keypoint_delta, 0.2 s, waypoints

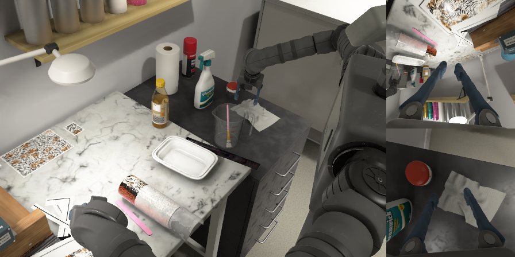R 299 996 1382, 3 96 29, 96 5 -28, 71. L -194 760 563, -26 71 66, -96 -24 -12, 22. Camera 1047, 4 65 76, 100 -6 0

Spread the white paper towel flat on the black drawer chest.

R500500499520503505506500471
